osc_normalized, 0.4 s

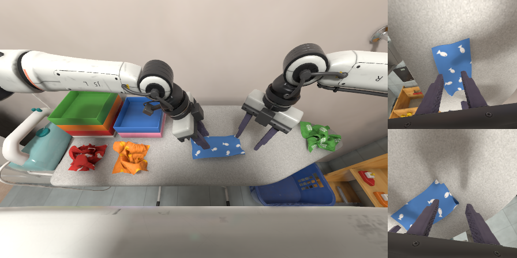R 369 -188 954, -6 8 -100, -67 -74 -2, 61. L 369 -39 955, 1 -43 -90, 100 1 0, 40. Base. Head 0 55. Camera 142 0 1343, 57 0 -82, 0 -100 0

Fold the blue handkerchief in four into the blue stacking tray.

[0.019, 0.010, -0.020, -0.003, -0.063, 0.430, 0.05, 0.025, -0.065, -0.012, -0.090, 0.003, 0.000, 0.43, 0.000, 0.000, 0.000, 0.000, 0.000]
